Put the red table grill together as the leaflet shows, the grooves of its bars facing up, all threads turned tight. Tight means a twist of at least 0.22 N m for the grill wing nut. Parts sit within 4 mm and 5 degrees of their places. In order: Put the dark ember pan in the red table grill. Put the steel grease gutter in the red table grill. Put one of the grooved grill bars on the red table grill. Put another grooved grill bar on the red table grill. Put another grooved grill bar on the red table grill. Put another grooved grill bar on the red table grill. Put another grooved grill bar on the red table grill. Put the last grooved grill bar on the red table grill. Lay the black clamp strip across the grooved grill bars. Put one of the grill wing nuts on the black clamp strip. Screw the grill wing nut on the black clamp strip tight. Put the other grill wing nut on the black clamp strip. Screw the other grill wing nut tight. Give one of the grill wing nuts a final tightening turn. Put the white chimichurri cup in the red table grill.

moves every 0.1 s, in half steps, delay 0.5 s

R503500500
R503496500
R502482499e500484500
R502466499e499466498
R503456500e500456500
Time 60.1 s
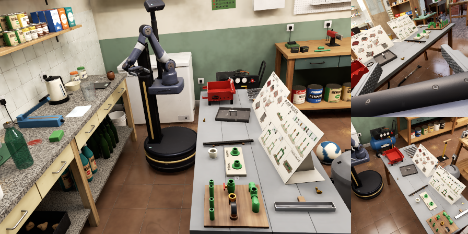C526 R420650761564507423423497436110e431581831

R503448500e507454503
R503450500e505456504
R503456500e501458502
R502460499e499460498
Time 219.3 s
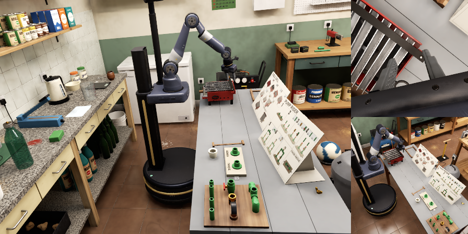C526 R592676746520596520571500429048e523559738

R504480389506516491500
R504480389505514489500
R504480392505514489500
R505480390505516489500
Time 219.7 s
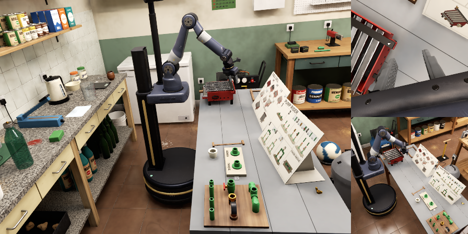C526 R593673721529593523562500422048e519558727

R505480390505514489500
R504480389505514489500
R503480390505514489500
R504478392505514489500
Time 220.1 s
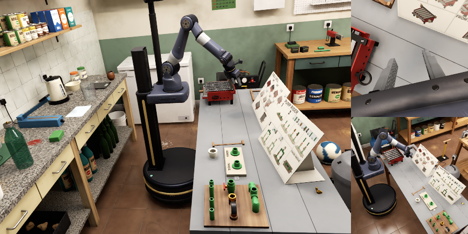C526 R594668697539589524553500415048e517560716

R504478389505514489500
R504478389505514489500
R501478388505514489500
R501478388502514489500
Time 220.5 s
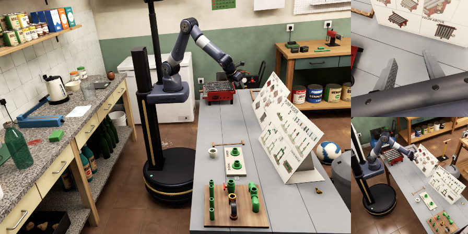C526 R595664673548584523544500410048e517564705

R503478390502514489500
R504478392502514489500
R500478394502512489500
R499480410500510490500
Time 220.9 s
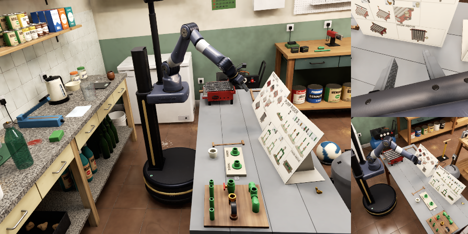C526 R596659649557580521534501406048e516571693

R498486435500508493500
R498492467499506496500
R499496491
hold
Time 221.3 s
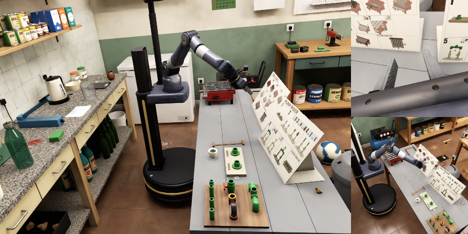C526 R596655624565574517525501403048e516581681

R500498503500500500500
hold
hold
hold
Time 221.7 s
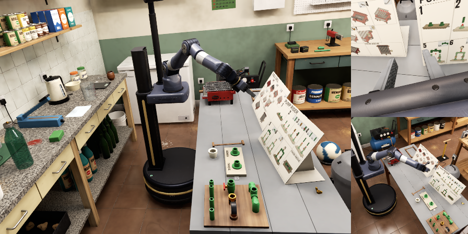C526 R596652609569571514519500402048e515590673

hold
R500496503
R499496506
hold
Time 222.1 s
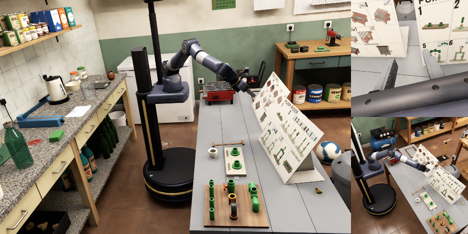C526 R596652609569571514519500402048e515590673

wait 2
B501499500
B503494500
B506487500
B509480500
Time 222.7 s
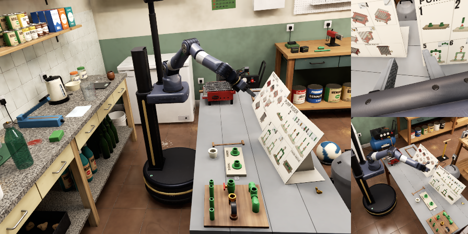C526 R596652610569571513519500402048e515590673

B513473500
B516466500
B519460500
B522455500
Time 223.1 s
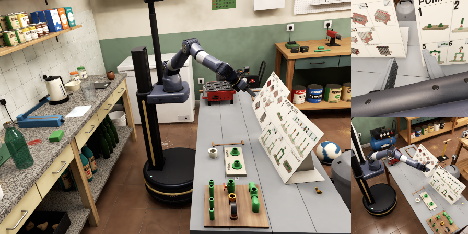C526 R597651608569571513519500402048e516590672

R500500500 B524451500
B526446500
B528442500
B529439500
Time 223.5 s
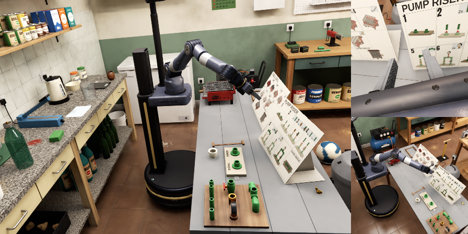C526 R601652595569571513519500402048e520590660

B530437501
B531436501
B531435500
B530437500
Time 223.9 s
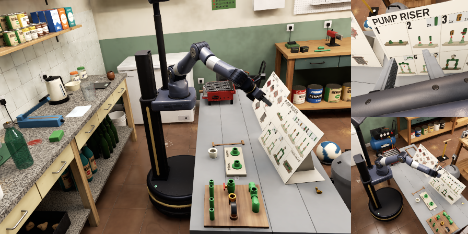C526 R609652571569571513519500402048e527590638

B530438500
B529439500
B528442500
B526446500
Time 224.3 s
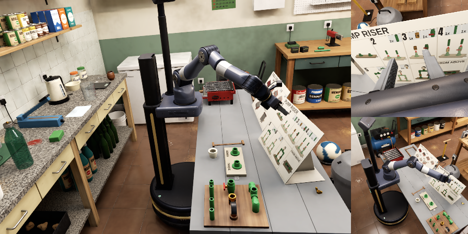C526 R619652542569571514519500402048e537590609

B524450500
B521455500
B519461500
B516467500
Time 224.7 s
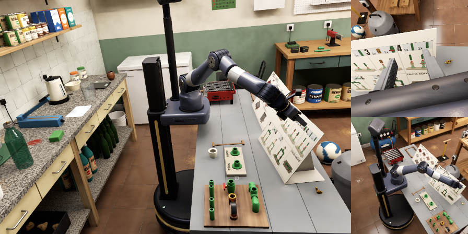C526 R628652514569571514519500402048e546590581

B513473500
B509480500
B506487500
hold
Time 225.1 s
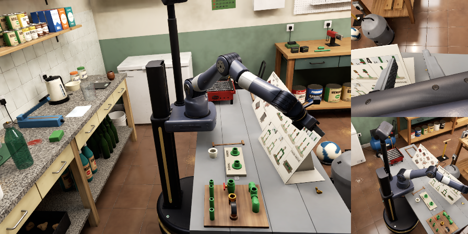C526 R635652492569571514519500402048e554589558

hold
hold
hold
hold
